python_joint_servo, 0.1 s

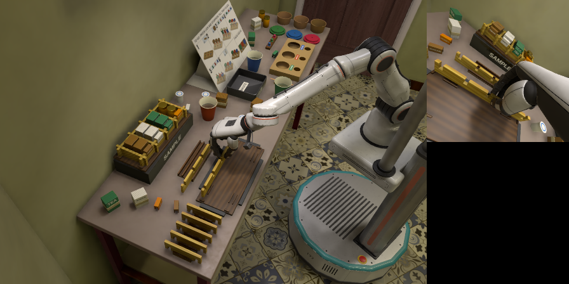R joints -70 31 85 -53 50 57, 376 643 79, 1 0 -100, 91 42 1, 5, tips 21 54 177, 34 80 178, 9 81 178, -15 61 79, -31 59 72. Torso joints 461. Base. Camera -298 1282 1188, 50 -44 -75, -64 -77 1
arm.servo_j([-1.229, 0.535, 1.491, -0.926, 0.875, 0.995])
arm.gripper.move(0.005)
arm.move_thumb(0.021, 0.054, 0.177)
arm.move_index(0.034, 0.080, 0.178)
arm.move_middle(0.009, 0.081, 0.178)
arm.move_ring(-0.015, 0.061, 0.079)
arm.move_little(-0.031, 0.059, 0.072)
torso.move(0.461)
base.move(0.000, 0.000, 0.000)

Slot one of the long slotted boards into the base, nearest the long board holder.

arm.servo_j([-1.237, 0.531, 1.524, -0.970, 0.845, 1.075])
arm.gripper.move(0.000)
arm.move_thumb(0.023, 0.070, 0.172)
arm.move_index(0.032, 0.073, 0.175)
arm.move_middle(0.009, 0.074, 0.175)
arm.move_ring(-0.015, 0.062, 0.079)
arm.move_little(-0.030, 0.059, 0.072)
